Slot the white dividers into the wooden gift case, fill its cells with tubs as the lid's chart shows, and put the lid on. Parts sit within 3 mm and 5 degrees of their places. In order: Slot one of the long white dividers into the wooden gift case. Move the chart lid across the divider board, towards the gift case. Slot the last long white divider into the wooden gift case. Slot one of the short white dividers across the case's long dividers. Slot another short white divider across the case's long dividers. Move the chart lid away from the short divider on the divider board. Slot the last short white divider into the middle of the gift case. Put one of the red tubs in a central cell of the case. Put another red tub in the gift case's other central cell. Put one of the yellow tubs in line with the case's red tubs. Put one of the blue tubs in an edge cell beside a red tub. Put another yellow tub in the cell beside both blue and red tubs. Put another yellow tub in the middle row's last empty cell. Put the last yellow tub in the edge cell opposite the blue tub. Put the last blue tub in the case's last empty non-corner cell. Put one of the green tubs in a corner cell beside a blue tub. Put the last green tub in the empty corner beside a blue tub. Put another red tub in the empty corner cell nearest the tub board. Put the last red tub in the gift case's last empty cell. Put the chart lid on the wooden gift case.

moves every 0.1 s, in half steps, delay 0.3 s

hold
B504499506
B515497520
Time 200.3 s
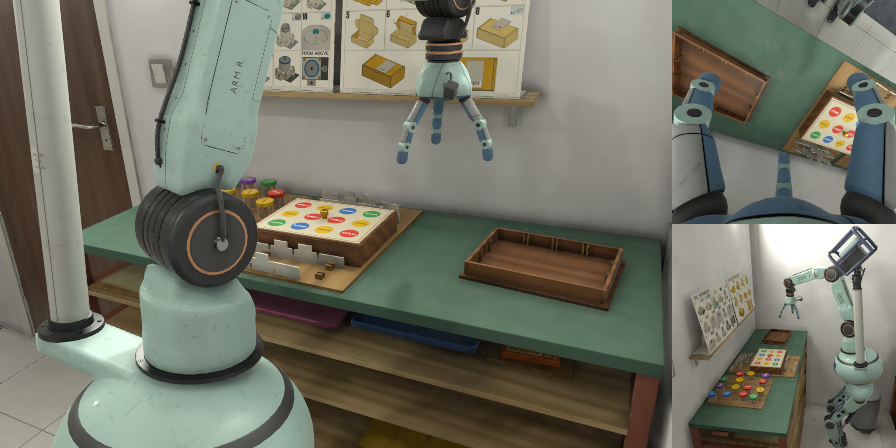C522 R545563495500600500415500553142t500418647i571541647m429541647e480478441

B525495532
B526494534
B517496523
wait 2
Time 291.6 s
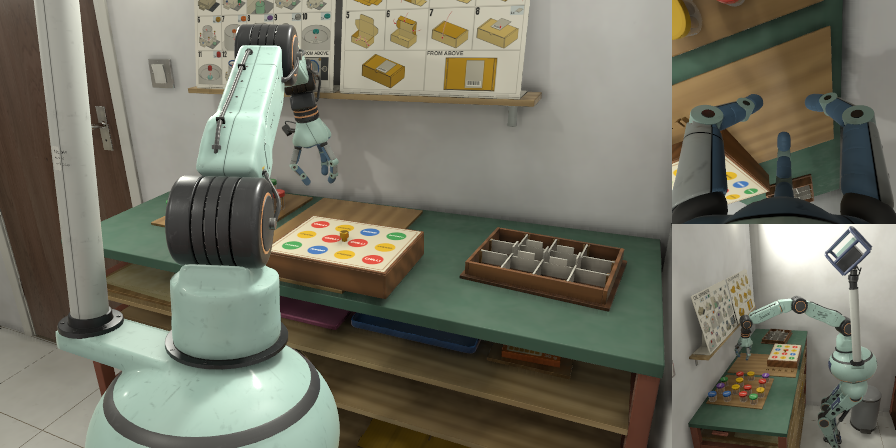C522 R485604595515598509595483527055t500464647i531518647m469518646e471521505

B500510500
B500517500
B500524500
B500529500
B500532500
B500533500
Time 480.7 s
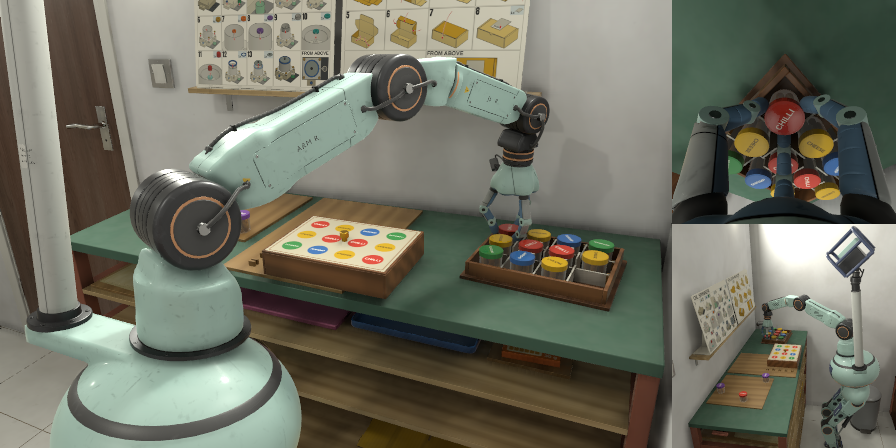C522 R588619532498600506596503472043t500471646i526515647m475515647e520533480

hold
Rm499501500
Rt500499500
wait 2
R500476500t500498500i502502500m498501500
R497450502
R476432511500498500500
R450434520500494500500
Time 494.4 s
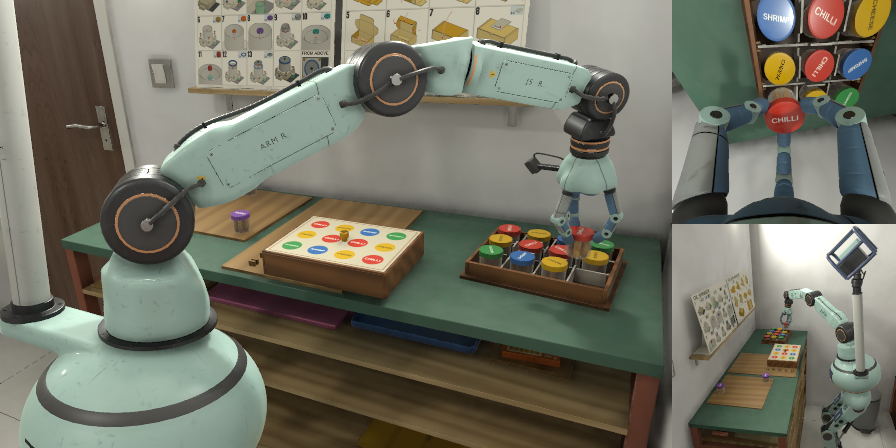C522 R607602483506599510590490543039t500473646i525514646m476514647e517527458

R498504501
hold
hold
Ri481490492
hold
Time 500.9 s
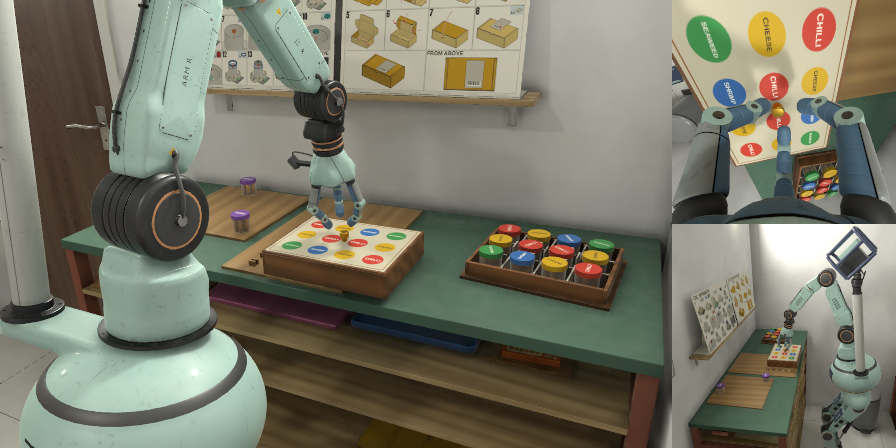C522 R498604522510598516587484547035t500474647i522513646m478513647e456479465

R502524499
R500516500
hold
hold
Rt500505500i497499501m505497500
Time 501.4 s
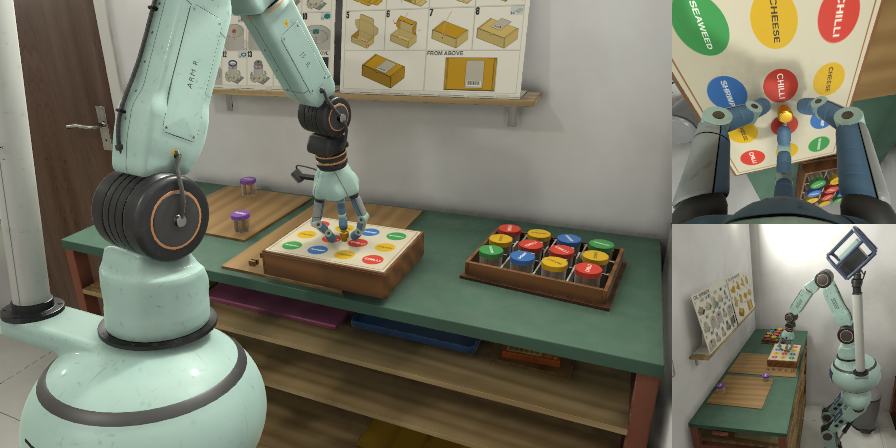C522 R500611519510598516587484547035t500474647i522513646m478513647e459481468

hold
Rt500505500i496498501m505497500
Rt500505500i495497500m506497500
Rt500505500i495497500m505497500
Rt500505500i495497500m506497500
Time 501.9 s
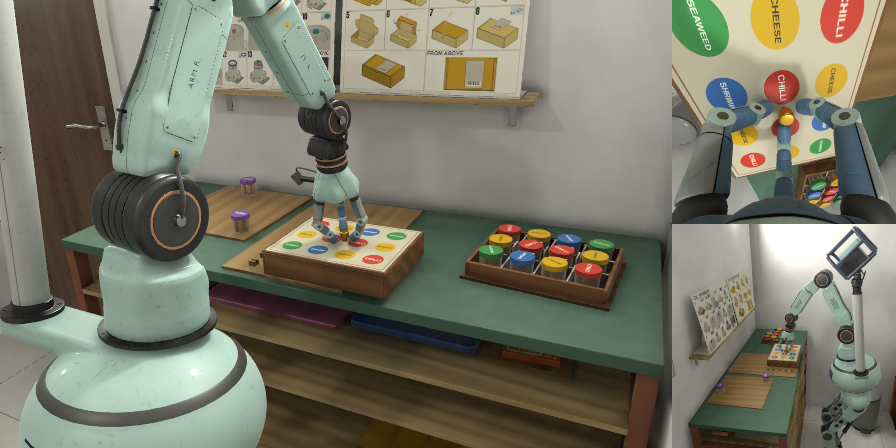C522 R500612519510598516587484547028t500479647i520512647m482511647e459481468

Rt500505500i495497500m506496499
Rt500505500i499499499m501499499
Rt500505500
Rt500503498i494497497m507496496
Rt500507496i487493494m514492493
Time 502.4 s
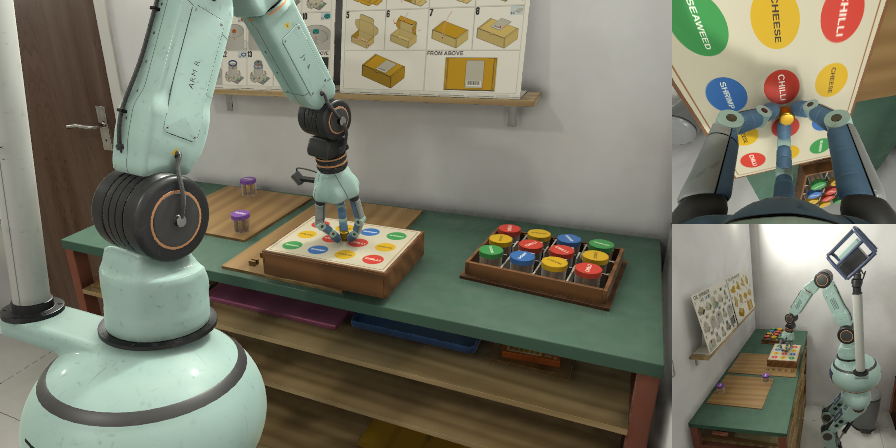C522 R500612519510598516587484547016t500486647i516509648m487508648e459481468

Rt500511493i481489490m520489489
Rt500512494i481489490m520489489
Rt500512493i481490490m519490489
Rt500510495i483492492m517492491
Rt500508496i486494493m514494493
hold
R500496500
R500476500
R502450499t500509496i485493493m515493492
R502428499t500510494i483492491m517492490
R506422498t500512494i482491490m519491489
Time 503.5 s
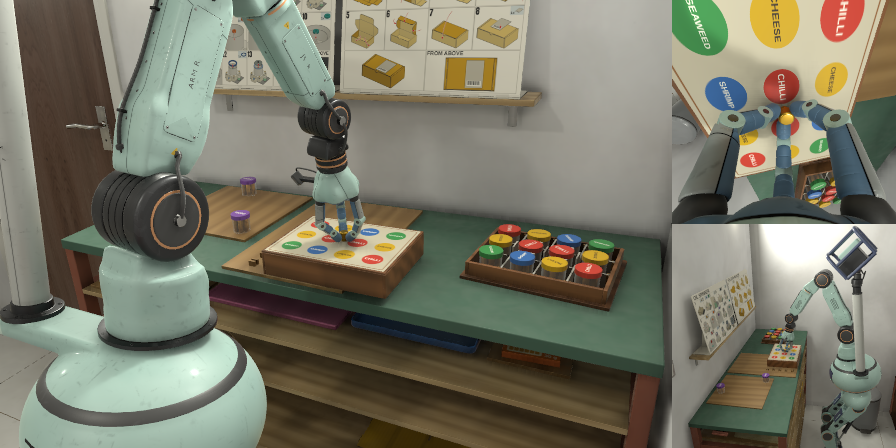C522 R500611519510598516587484547013t500487646i515508647m487507647e458481467

R532428496i481491489
R561444495
R587466493497502500500
R603482491497504500500
R609488489497504500500
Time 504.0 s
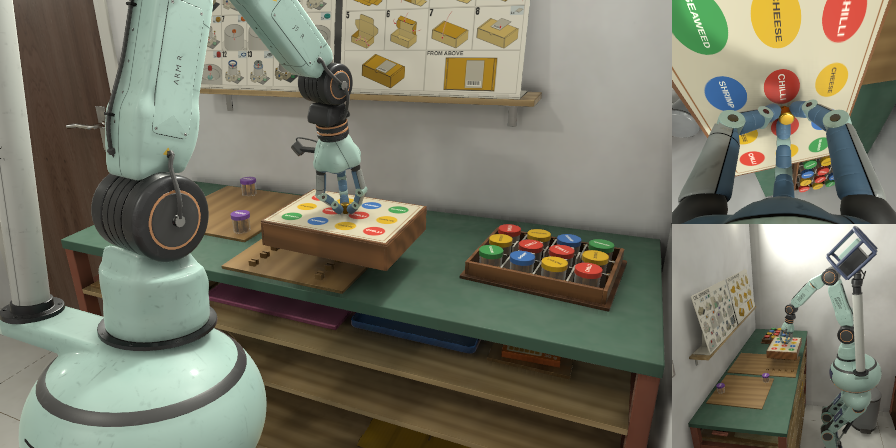C522 R504593518510598516587484547013t500487646i515508647m488506647e453476459

R609488489497504500500
R608490488496502498500
R609492489496502498500
R609496489
R609498489498504497500
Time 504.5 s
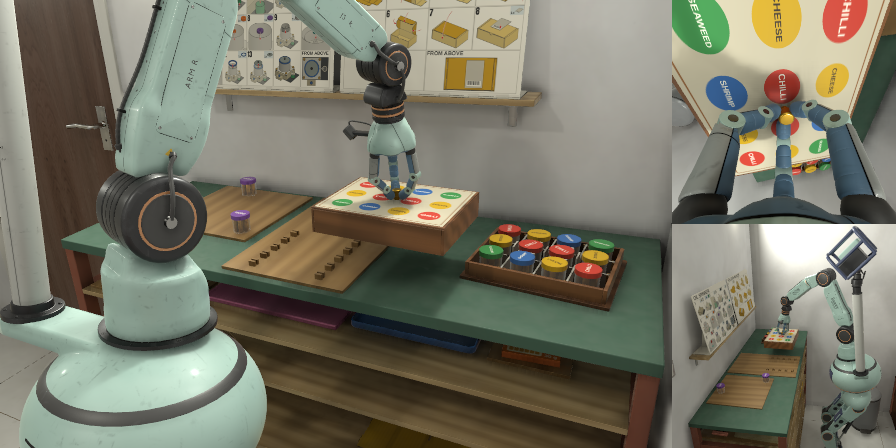C522 R530589516510599514588485545012t500487646i514508647m488506647e464481463

R609500489498504497500m520492489
R608504488497504500500
R610506488497504500500
R609508489498504497500
R607508490498502497500
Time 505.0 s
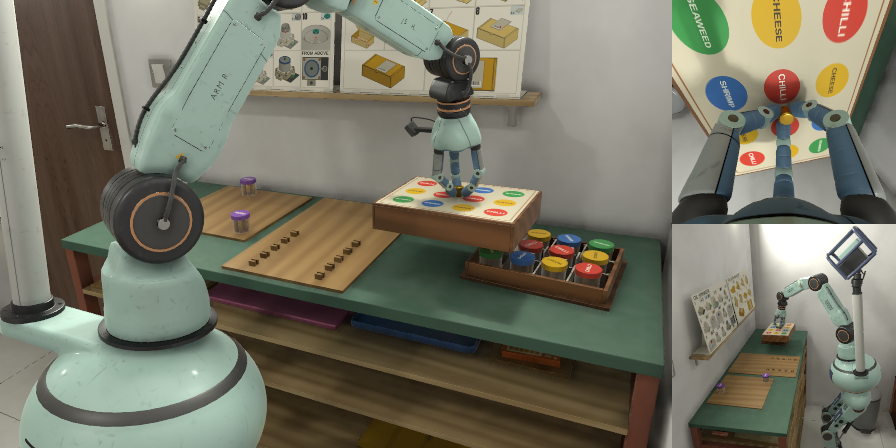C522 R559588513511599510589486543012t500487646i514508647m488507647e483492468

R604508490498502497500
R588512492498502497500
R570516493499502498500
R540516497
R516514501
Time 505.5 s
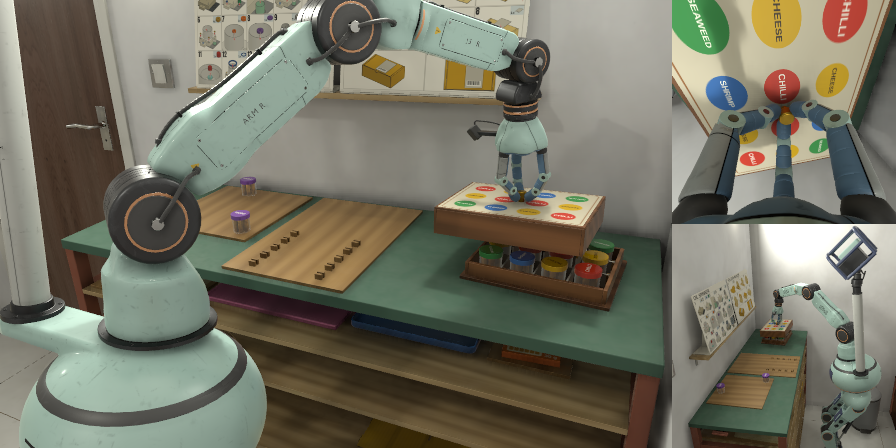C522 R589591510511599507590488541012t500488646i515508647m488507647e504513470

R503508500
R500504500
hold
hold
Ri480492490
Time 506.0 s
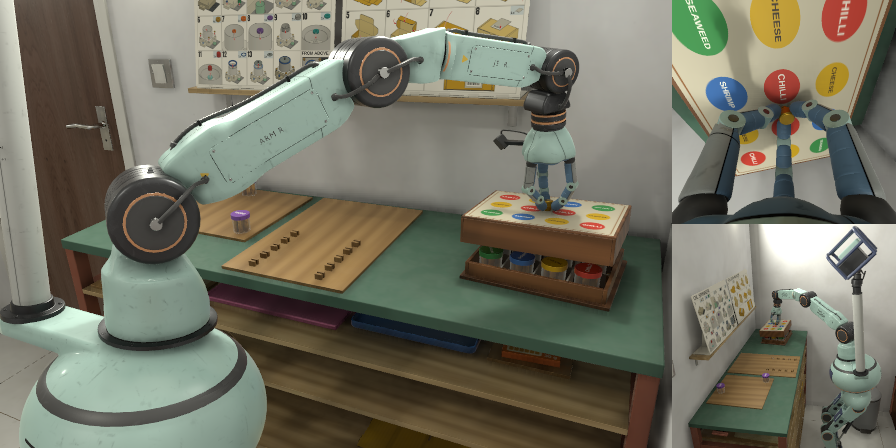C522 R599596509511599506591488540012t500488646i515508647m488507647e512526471

hold
R500498500499500498500
R500502500498500497500
R498506501496500498500
R498508501496500498500
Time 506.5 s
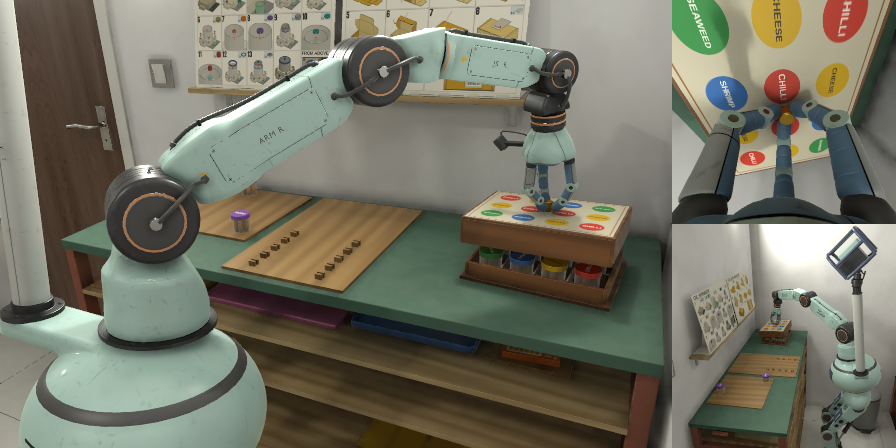C522 R599596509511599506591487540012t500488646i514508647m488507647e512526470

R500510500
R500508500
R500510500i481491489m521493488
R498510501
R498508501
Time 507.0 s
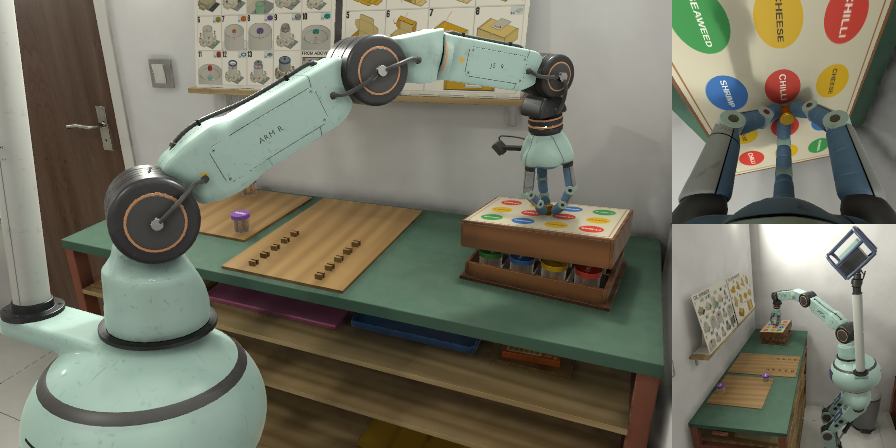C522 R599598509513599504590486541012t500488646i514509647m488507647e511526471

R500506500
R499508498
R499510498
R500510500
R500508497
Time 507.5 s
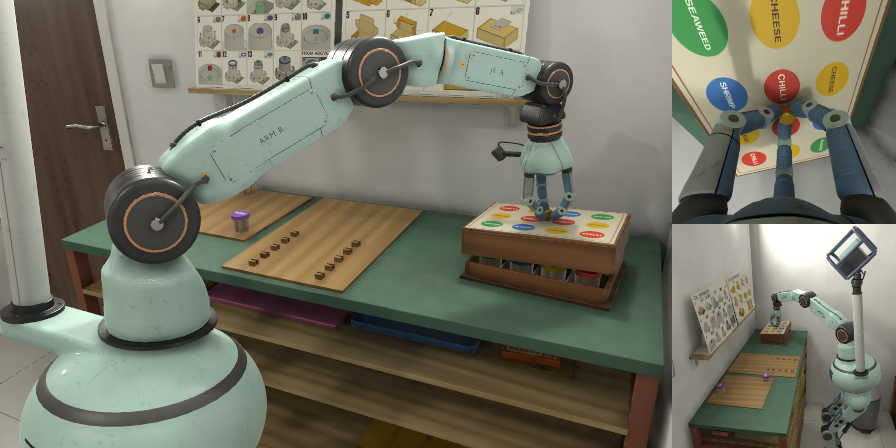C522 R599601509513599504590487541012t500488646i515508647m488508647e512526472

R502504493
R501502492
R500504493
R499506496503500500500i480492488
R500508497
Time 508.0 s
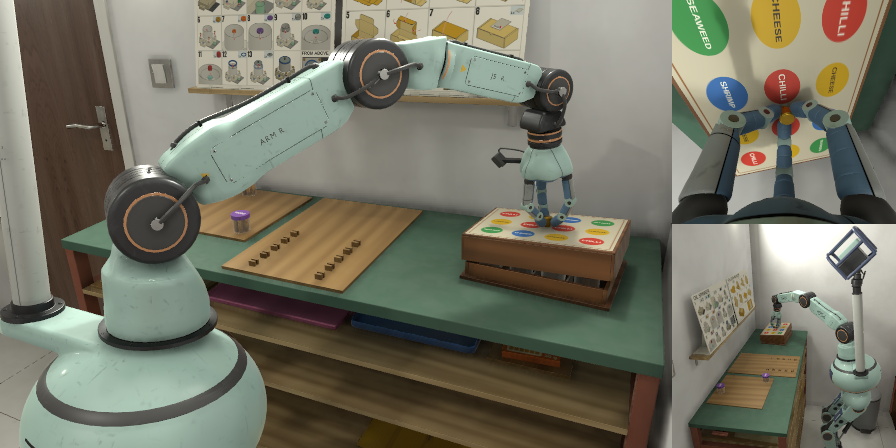C522 R599604508513599504590487540012t500488646i515508647m488508647e512527471

R502508496503500500500
R499510496503500500500
R499510496504500499500
R500508497504500499500
R500508497506500501500
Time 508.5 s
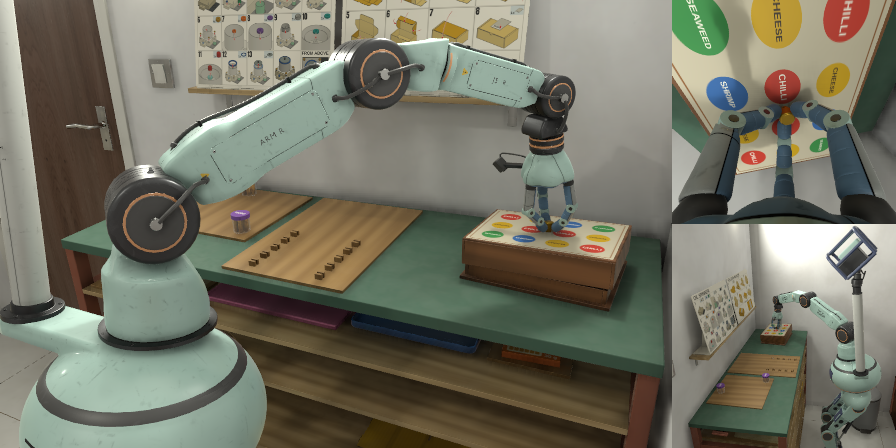C522 R599607507513599506591486540012t500488646i514509647m488508647e512527470

R499508498
R499508498504500499500
R500508500504500499500
R499506498
R500506500503500500500
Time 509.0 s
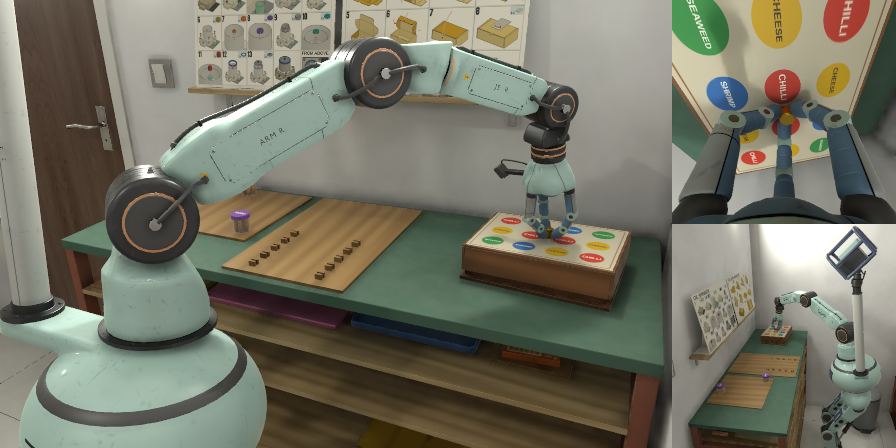C522 R599610507512599509591485540012t500488646i514509647m488508647e513526469

R500504500
R500504500
R498504501
hold
hold
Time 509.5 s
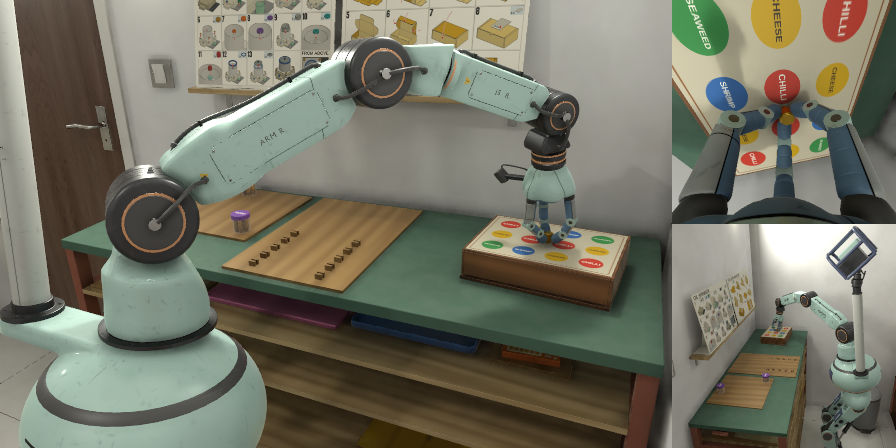C522 R599612506512598512591484539012t500488646i514509647m488508647e513526469

R500498500
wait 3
R500500500t500506497i487495494m513495493
Rt500501499i498499499m502499499
Rt500498500i501501500m499501500
Rt500496500i503502500m497502500
Rt500492500i506504499m492505499
Rt500487500i511506499m488507498
Ri507504499m491505499
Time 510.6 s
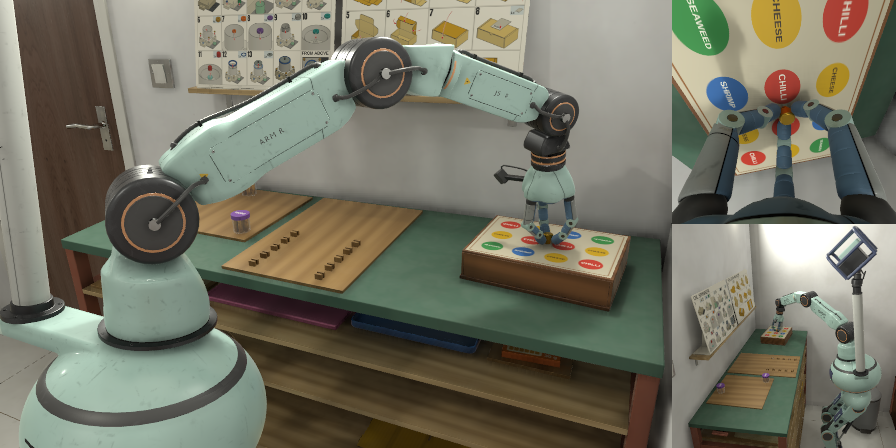C522 R599612506512598512591484539016t500486646i516509647m486508648e513526469

Ri503501500m495502500
Rm499500500
hold
Rt500500501
hold
hold
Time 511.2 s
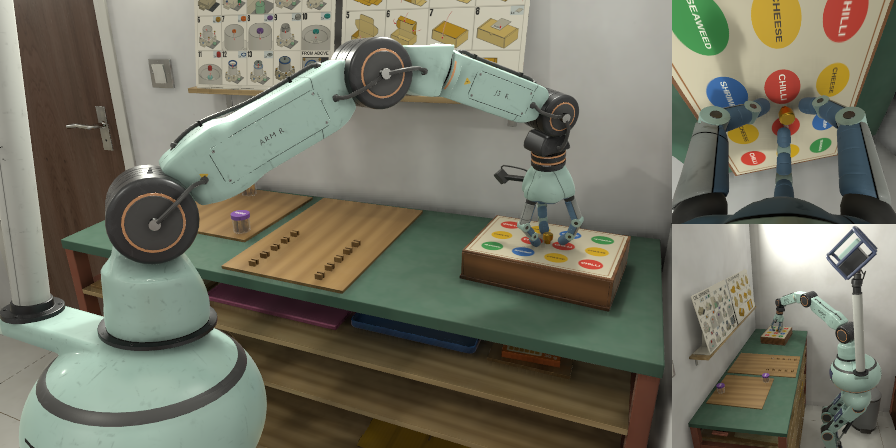C522 R599612506512598512591484539038t500474647i524513646m476514646e513526469

hold
R501484502t500495500i503502500m497502500
R501464502t500481500i513508500m487508500
R500446500t500476499i519511500m481511500
R499438498t500482500
R500430500i510506500
R500430500t500498500
R500436500
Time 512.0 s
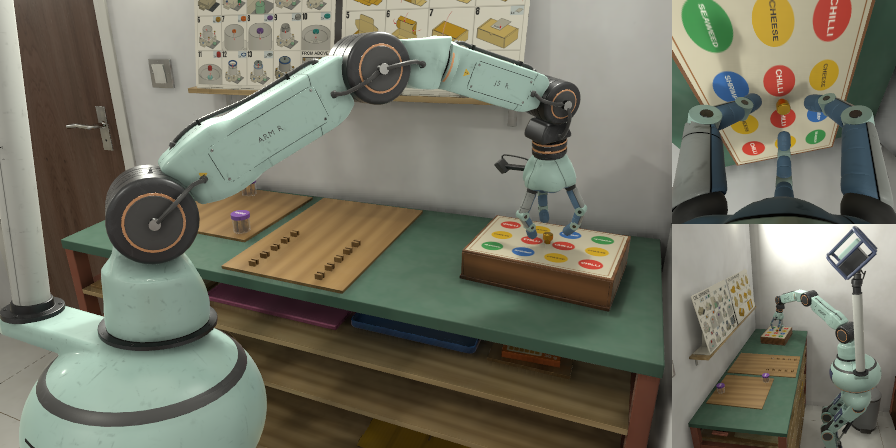C522 R599605507512598512591484539063t500458647i533519647m467520647e512524468

R500446500
R500466500
R502482499
R500492500
R500498500
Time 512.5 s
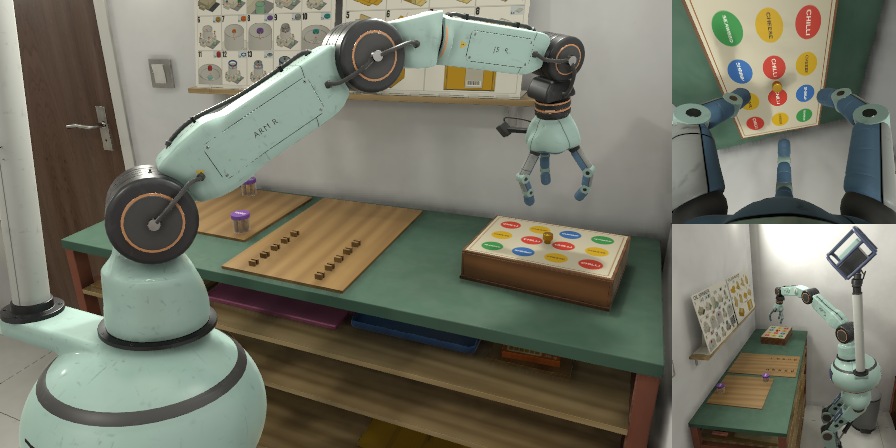C522 R599587507513598512591484539083t500450646i543525647m457525646e510520467

hold
hold
hold
hold
hold
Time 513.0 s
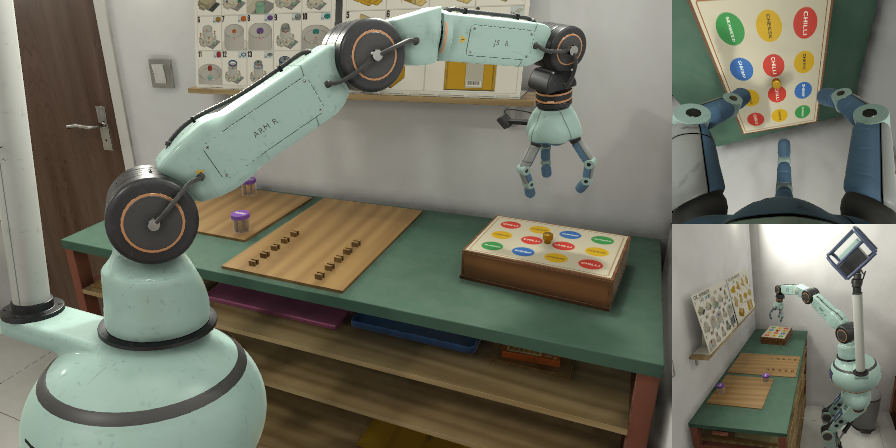C522 R599585507512598512591484539083t500450646i543525647m457525646e510520467

hold
hold
hold
hold
hold
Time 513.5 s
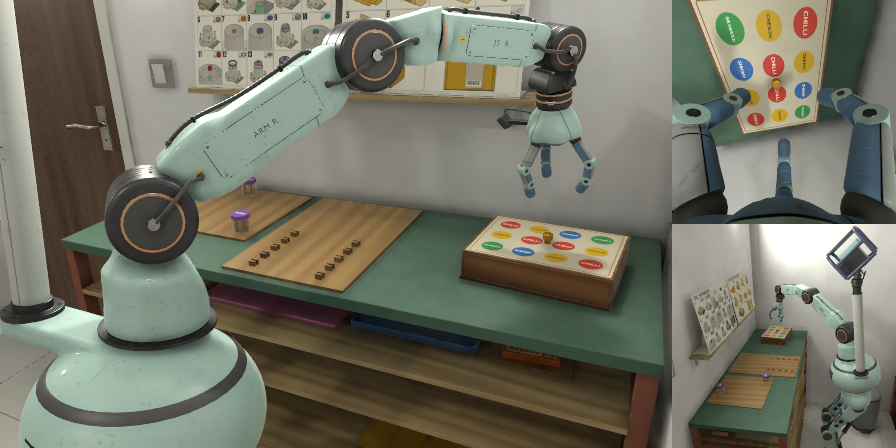C522 R599585507512598512591484539083t500450646i543525647m457525646e510520467

done
